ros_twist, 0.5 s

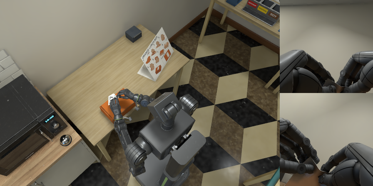R 511 -7 1014, 66 64 -38, 50 0 87, 0, tips 13 40 103, 19 45 105, 3 38 104, -11 38 102, -24 40 92. L 491 18 1028, 77 -62 -18, -30 -10 -95, 2, tips 14 -33 104, 17 -48 106, 4 -46 104, -10 -44 101, -23 -44 92. Base. Camera -176 379 2437, 37 -32 -87, -68 -73 -2

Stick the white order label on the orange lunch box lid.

right_twist: {linear: {x: 0.000, y: 0.000, z: 0.000}, angular: {x: 0.00, y: 0.00, z: 0.00}}
right_gripper: {position: 0.000}
right_thumb: {thumb_x: -0.002, thumb_y: -0.013, thumb_z: 0.008}
right_index: {index_x: 0.002, index_y: 0.006, index_z: 0.004}
right_middle: {middle_x: -0.001, middle_y: 0.004, middle_z: 0.002}
right_ring: {ring_x: 0.000, ring_y: 0.000, ring_z: 0.000}
right_little: {little_x: 0.000, little_y: 0.000, little_z: 0.000}
left_twist: {linear: {x: -0.015, y: 0.018, z: 0.010}, angular: {x: 0.00, y: 0.00, z: 0.00}}
left_gripper: {position: 0.025}
left_thumb: {thumb_x: -0.001, thumb_y: 0.026, thumb_z: 0.003}
left_index: {index_x: -0.001, index_y: -0.014, index_z: -0.002}
left_middle: {middle_x: 0.000, middle_y: -0.016, middle_z: 0.003}
left_ring: {ring_x: 0.000, ring_y: -0.020, ring_z: 0.002}
left_little: {little_x: 0.000, little_y: -0.024, little_z: 0.000}
cmd_vel: {linear: {x: 0.000, y: 0.000}, angular: {z: 0.000}}
